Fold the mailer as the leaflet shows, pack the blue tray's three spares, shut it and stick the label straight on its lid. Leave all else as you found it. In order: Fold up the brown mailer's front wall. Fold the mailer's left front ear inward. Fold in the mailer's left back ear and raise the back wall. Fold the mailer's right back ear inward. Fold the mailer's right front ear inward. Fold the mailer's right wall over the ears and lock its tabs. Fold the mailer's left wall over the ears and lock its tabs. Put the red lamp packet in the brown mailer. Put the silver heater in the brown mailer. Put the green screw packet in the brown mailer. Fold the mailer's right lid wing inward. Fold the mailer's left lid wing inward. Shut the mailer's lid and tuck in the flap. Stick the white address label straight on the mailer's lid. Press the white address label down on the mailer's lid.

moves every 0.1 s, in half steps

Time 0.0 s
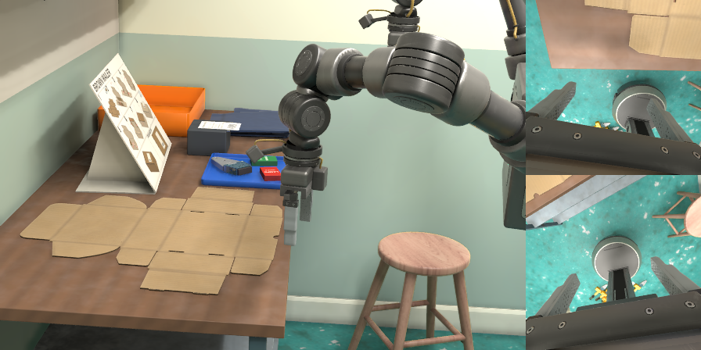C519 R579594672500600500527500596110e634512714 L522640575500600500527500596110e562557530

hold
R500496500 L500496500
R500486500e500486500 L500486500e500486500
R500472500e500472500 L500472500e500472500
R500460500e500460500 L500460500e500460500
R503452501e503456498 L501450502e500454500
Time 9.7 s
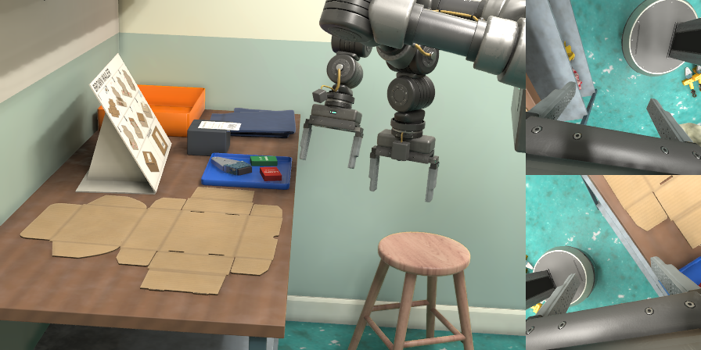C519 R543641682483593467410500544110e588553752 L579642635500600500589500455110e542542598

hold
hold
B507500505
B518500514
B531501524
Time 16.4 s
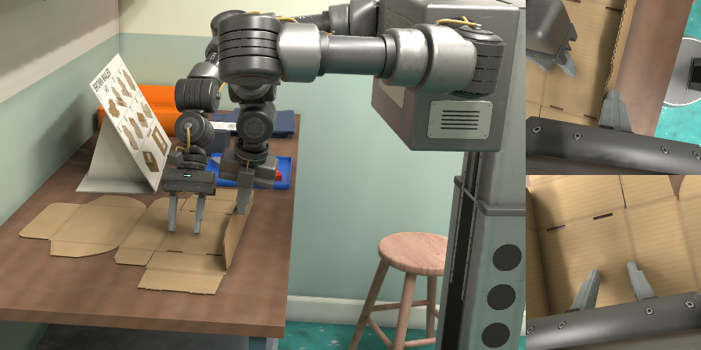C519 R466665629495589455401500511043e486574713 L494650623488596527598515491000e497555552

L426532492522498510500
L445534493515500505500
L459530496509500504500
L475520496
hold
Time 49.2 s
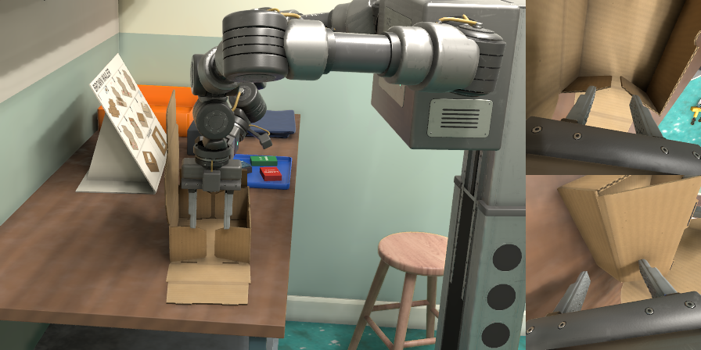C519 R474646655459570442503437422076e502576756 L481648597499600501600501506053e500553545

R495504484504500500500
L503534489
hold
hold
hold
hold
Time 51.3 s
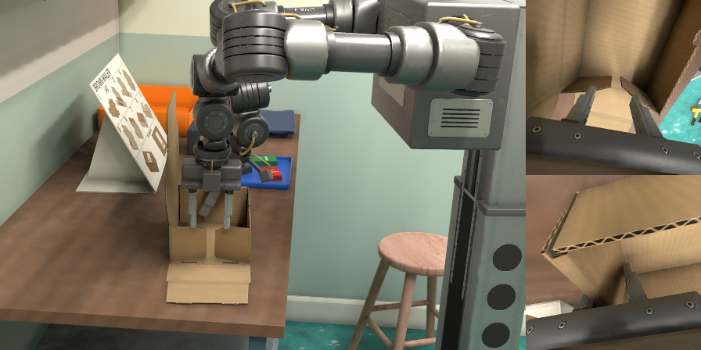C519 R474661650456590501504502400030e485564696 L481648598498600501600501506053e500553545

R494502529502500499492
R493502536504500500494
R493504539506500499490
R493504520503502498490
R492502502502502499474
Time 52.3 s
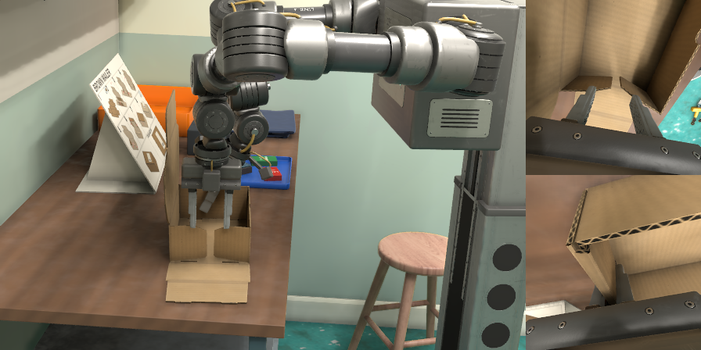C519 R474661653456590499504501400009e485564700 L481648598498600501600502506053e499553545

hold
R494508494497500499509
R495516496
R495522496
R495530499500500500500
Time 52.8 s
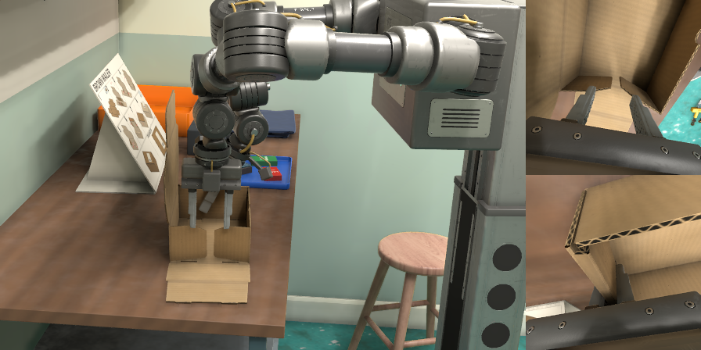C519 R474661653456590499503500400010e485565701 L481648598498600501600502506053e499553545

R496536500499500498509
R496540500501500497510
R494534501500500500503
R492528502500498504497
hold
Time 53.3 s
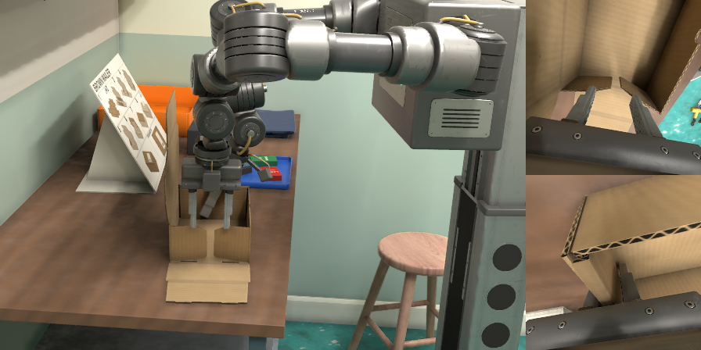C519 R474663653460592498504500400016e485566702 L481648598498600502600502506053e499553545

R489526502501500509500
R488526503501500509497 L503534489
hold
R488524503
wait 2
L503520485
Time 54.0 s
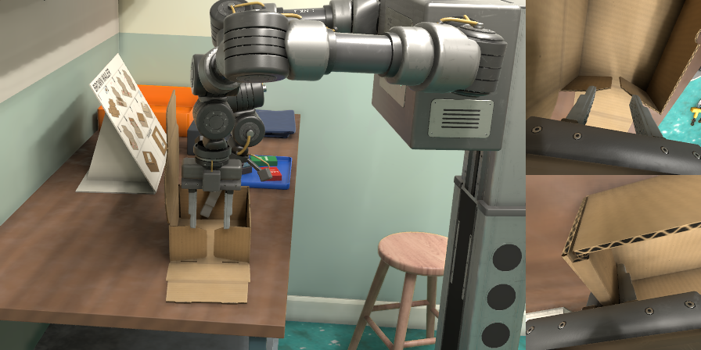C519 R475663653461592498504500400014e485566702 L481648598498600502600502506053e500553545

L500504479
L499486475496506498500e506476490
L496468477500512500460
R489524504 L495468475503524501460
L495482471504534500460
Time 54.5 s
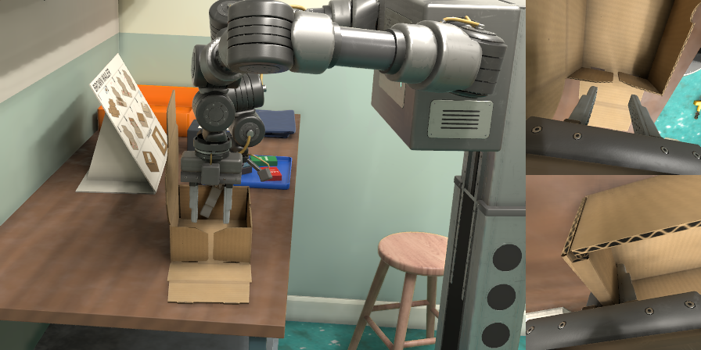C519 R475663653460592498504500400014e485566702 L482643593499600501600501498041e502548541

L496494465504540500460
L495496468505540501473
L496498470505542501500
L497500467505542501500
L498504464503540501500
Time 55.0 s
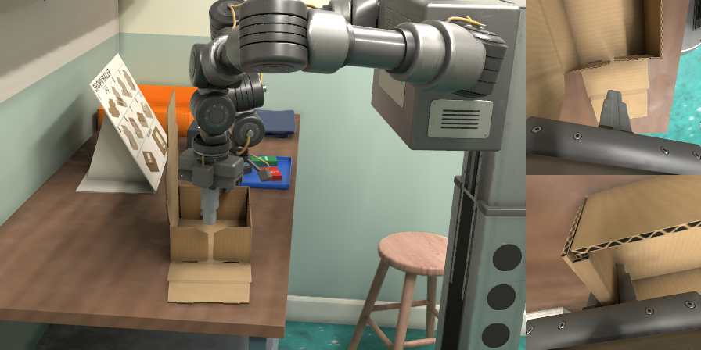C519 R475663653461592498504500400014e485566703 L482641584499600506593503462000e506546531

L496508461503540501500e519492468
L496514456500542500500
L494518453498540501500
L494526450497540502500
R488524503 L497528446496540500500
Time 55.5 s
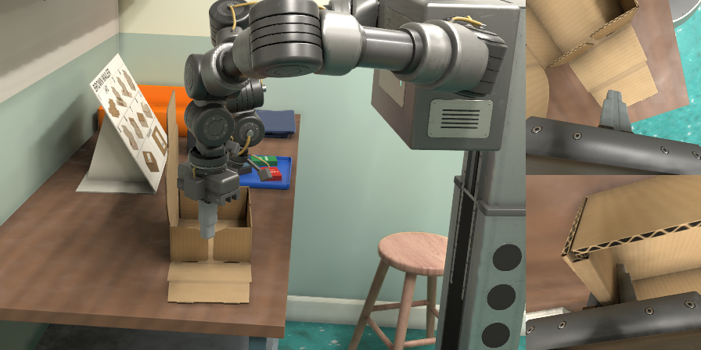C519 R475663653461592498504500400014e485566703 L482644573500600506574504432000e511546524

L497530446496542500500
L495528447496542500500
R489524504 L495530447497540502500
L495530447497540502500
L495530447496542500500e513518479
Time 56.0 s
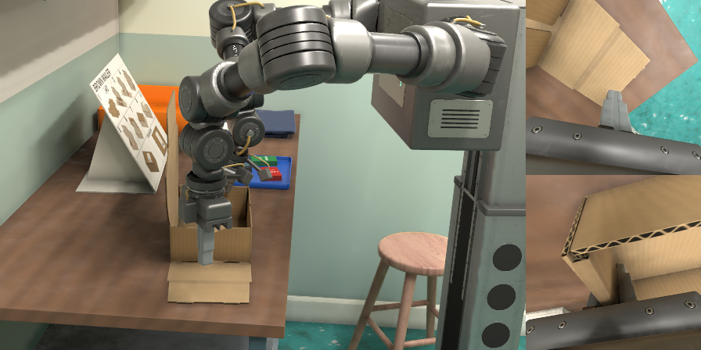C519 R475663653461592498504500400014e485566702 L482651559500600503545503411000e514548518

L496530449496542500500e515522475
L496538456497540502500
L494544466497540502500e508530486
L495546480498536501500e506538490
L496542489499528498500e501538495
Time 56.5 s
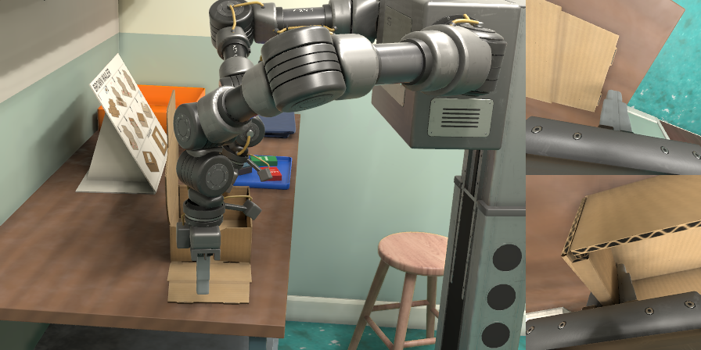C519 R475663653461592498504500400014e485566702 L481660549500600500511500401000e517556514

L497526495500516500500e502518499
Le498504501
hold
L494500501500500500500
hold
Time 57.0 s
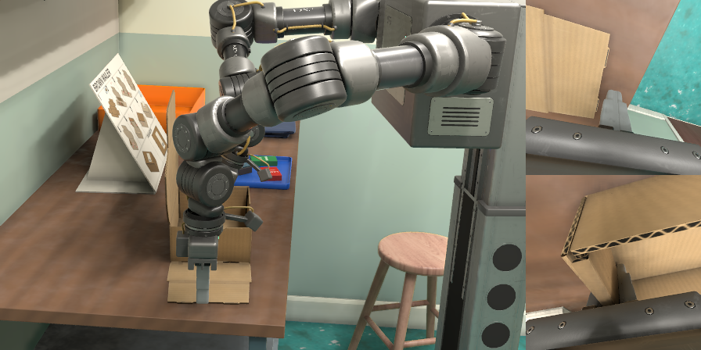C519 R474663653460592498504500400014e485566702 L482663548499600500504500400000e517558514

hold
L498508504
L499514505499500498500
L500520507
L497520506501498497500
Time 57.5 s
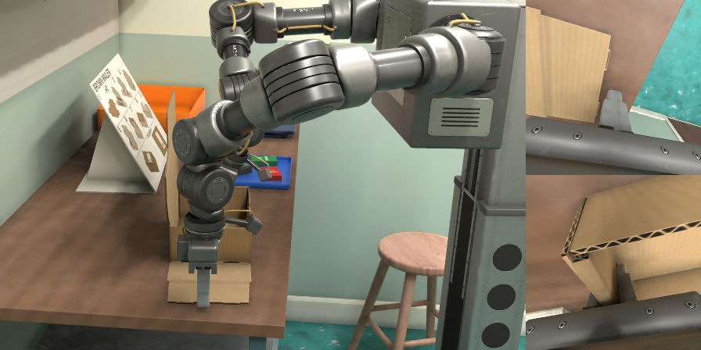C519 R474663653461592498504500400014e485566702 L482665549500600500504500400000e516559515

L497516511
L496508514
L496504516
L496504516
L496500514
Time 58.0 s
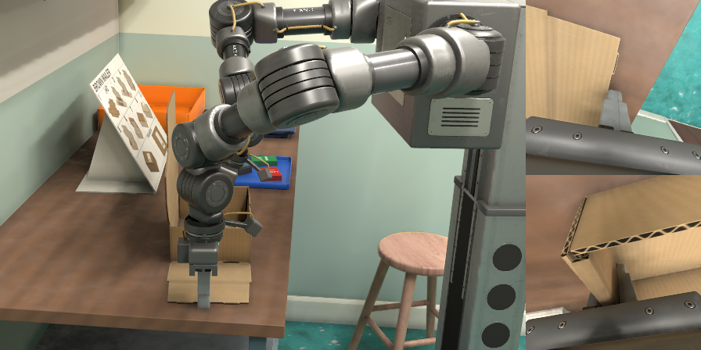C519 R474663653461592498504500400014e485566702 L482667552500600500505500400000e514561516

L495494512
L495486512504502500500
L495478515512502500500
L494474517525500499500
L495474519535500501500
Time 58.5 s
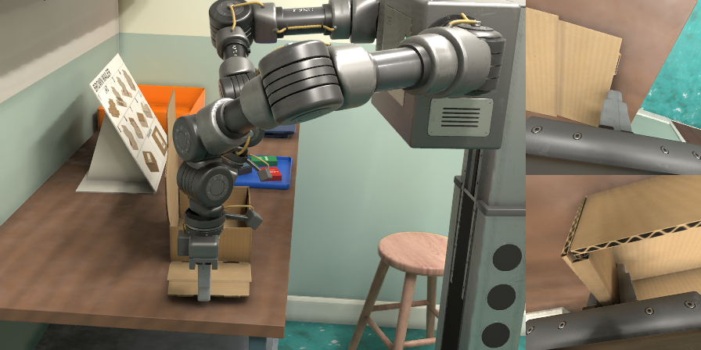C519 R474663653461592498504500400014e485566703 L482663553500600506504506400000e517559513

R490524506 L495476519540500502500
L496480521543500503500
L494484522545500502500
L495486524545500502500
L494488526543500503500
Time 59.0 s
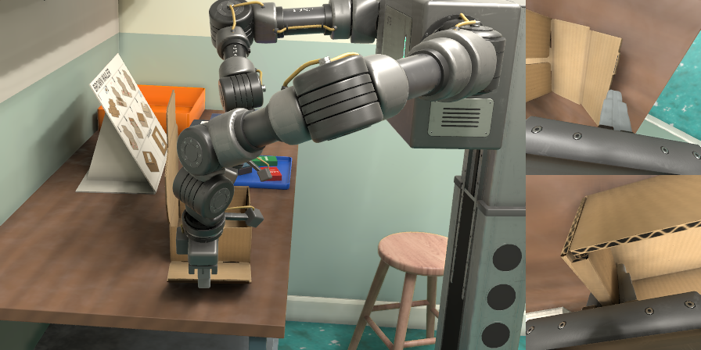C519 R474663653461592498504500400014e485566703 L482657556499592540504540409000e529562502

L495490528543500503500
L495492528543500503500
R489524504 L495498528540500502510
R489524502 L495514528535496505506
L495524531526492508517
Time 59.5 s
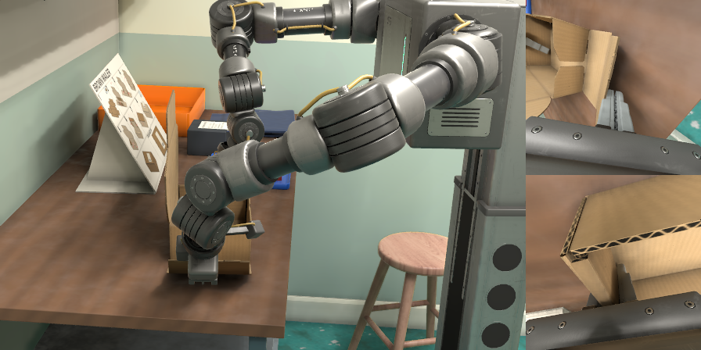C519 R474663653461592498504500400014e485566703 L481656563496572569503569428002e535571497

L494512526514488513500
L494488526505484516540
L489468529498480520530
L487456529494476522539e537488476
L482454541494476522500e522488485
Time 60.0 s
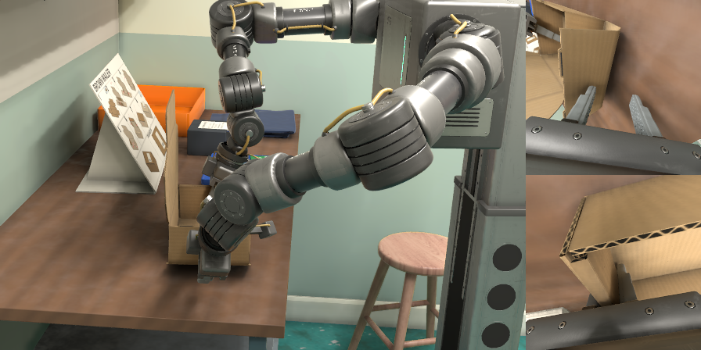C519 R474663653461592498504500400014e485566703 L480652568476568570503572431060e544573492

L481460555495480519518e504492495
L482472568495484515500
L485482574495488512500
L486490575494490510500
L486498573492492507497
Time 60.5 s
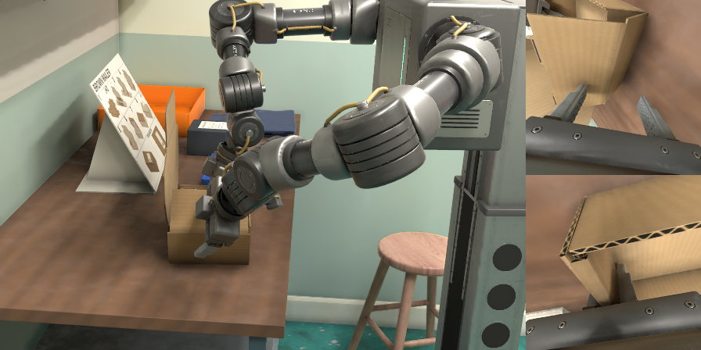C519 R474663653461592498504500400014e485566703 L477645584458566562503570428078e540574495

L487508570484494505500
L490518563474496503488
L493528548466498501500e416484567
L495538531461500497490e416478574
L494536517460502495500e422474580
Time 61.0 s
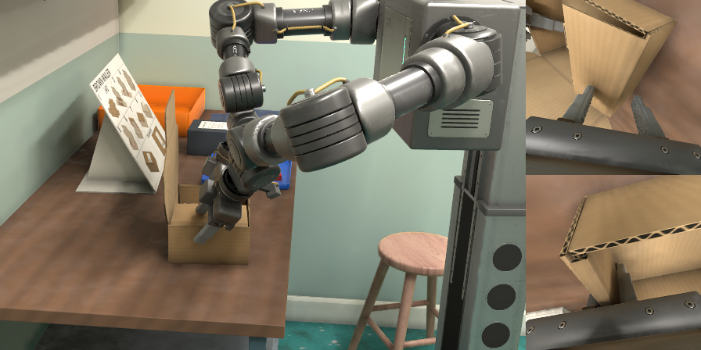C519 R474663653461592498504500400014e485566703 L476649598454577544504552415055e522573509

R490524503 L496534505459502496489e429474580
L496530498457500497500e429468592
L497530495459500496496
L497532495459500496500
L496536493459500496497
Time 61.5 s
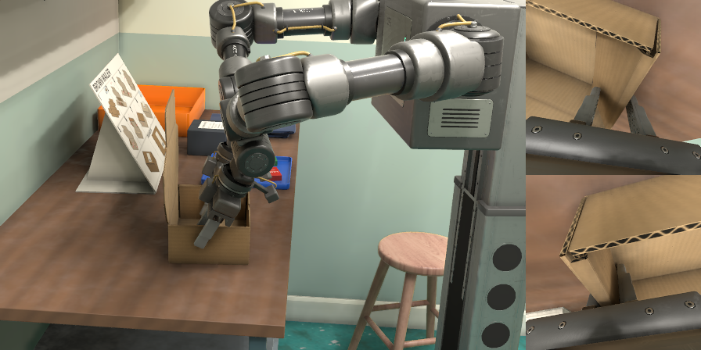C519 R474663653461592498504500400014e485566702 L476655598455587519504523403040e506566531

L496536493460498495500
L496534493466498497496
L497522488477498497500
L498512480489500497495
L497504474
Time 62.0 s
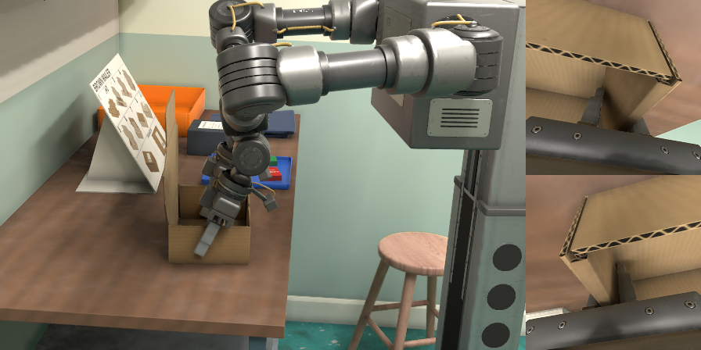C519 R474663653461592498504500400014e485566702 L476661597457590496504498400030e499566548

L497502467497500499492
L495502464497498499494
L496506461493498500490
L493506476496498500490
L492506493497498499474
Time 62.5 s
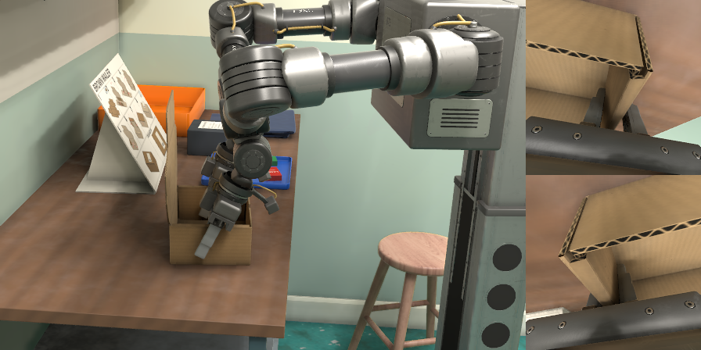C519 R474663652461592499503500400014e485566701 L477660594457590498504499400023e500566543

L492506502500498500500
L493504504500498500500
L495502507
L495502507
hold
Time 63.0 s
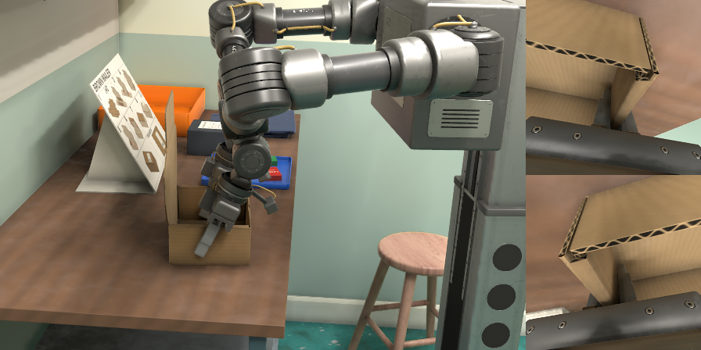C519 R474663652461592499503500400014e485566702 L476661594457590498504499400008e500566543

R493524508500498512500 L495502507
hold
R493524508
L497506506502498499509
L496512505e499502503
L497518502
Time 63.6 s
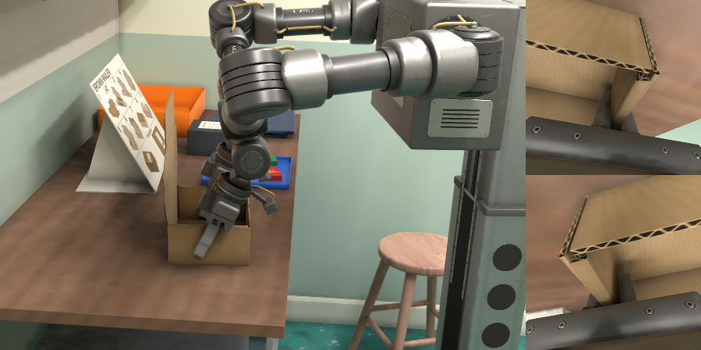C519 R474663652461592499502500400014e485566702 L476661594457590498504500400009e500566544

L497526499
L497532499
R493524508 L498536497500500500509
L498538497500500500510
L495532496499500503503
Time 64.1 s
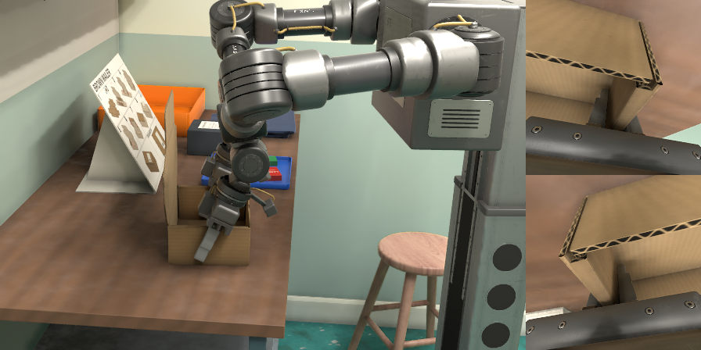C519 R474663652461592500502500400014e485566701 L476663594459591498504500400019e500567543

L494526497499498505497
hold
L491524496
L491524496501500509497
hold
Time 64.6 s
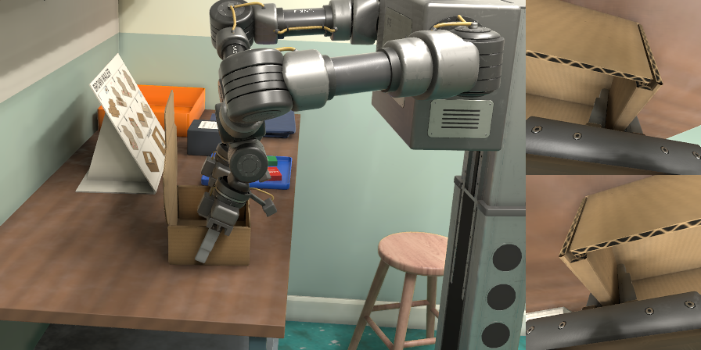C519 R474663652461592500502500400014e485566701 L477663594461592498504500400016e500567543

hold
hold
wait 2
R492512507500496512520 L491510496499500510521
R493498508 L491498496
R495482507 L492480498
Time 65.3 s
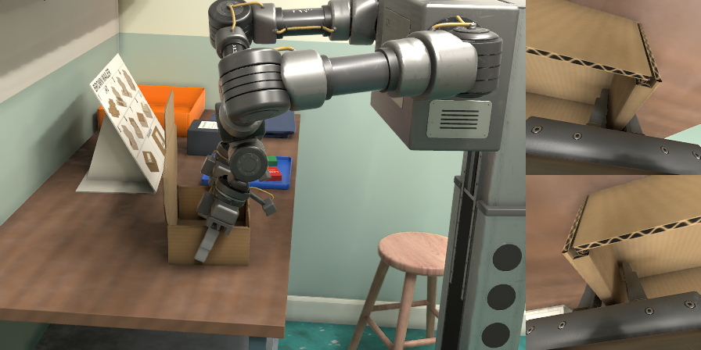C519 R474662653459591500503501400034e485566701 L476662594460592497505499400023e500567543

R499466505 L496462500
R505436497e499442491 L506434506
R511414496e503404482 L515412503
R516402512e507390496 L519404489
R519408533499502498500e510406525 L522412474500498500500e516410479
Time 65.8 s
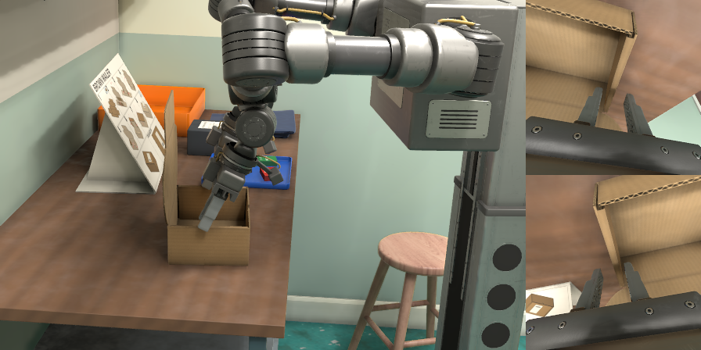C519 R476643655456590499504500400034e485549700 L479643593457590498504500400034e500553543

R522436554498510492500e509436552 L518438467506488494500e521418472
R525464571497520488522 L514464469510476490540e522444466
R523490572494526482500 L509486476515470487540e520478463
R522500561493530481500 L506494483517468486540
R521508557494534478500 L503498489516468484540
